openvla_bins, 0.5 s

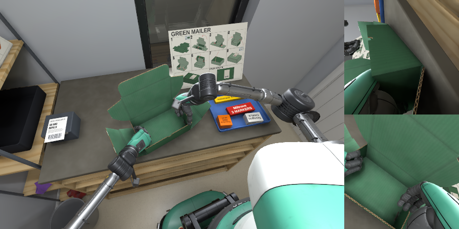R 46 10 651, 7 72 69, -56 -54 62, 49, tips 15 8 124, 21 72 126, 4 71 125, -12 75 122, -29 76 110. L -155 96 711, -43 -24 87, -86 42 -31, 0, tips 12 -37 124, 19 -49 125, 3 -49 124, -12 -49 121, -28 -48 109. Base. Camera 679, 1 -55 -84

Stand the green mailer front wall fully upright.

181 81 142 144 57 115 146 128 133 128 128 131 128 128 130 128 128 131 128 128 131 128 128 128 128 128 128 128 1 128 128 128 128 128 128 128 128 128 128 127 129 128 128 128 128 128 128
